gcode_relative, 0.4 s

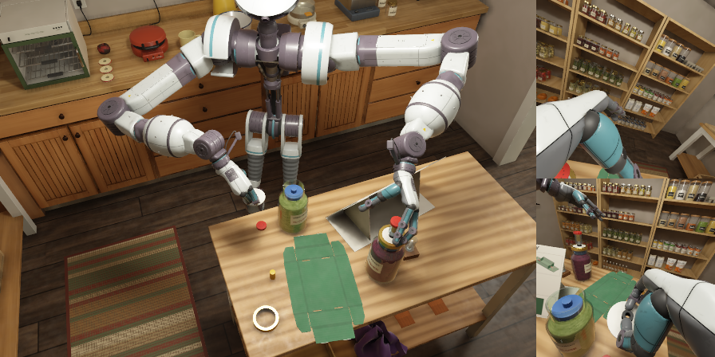R 544 31 235, -17 37 -91, 86 52 5, 8, tips 24 37 133, 27 75 135, 9 55 79. L 712 447 395, 56 -59 -58, -72 -69 1, 119, tips 21 14 152, 30 -130 154, 6 -130 154. Base. Camera 1492 272 1417, -66 -13 -74, -17 98 -2

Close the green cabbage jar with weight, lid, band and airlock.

T1 G91 G1 X-40.6 Y70.5 Z31.4 A0.3 B-0.1 C6.4 S0.0
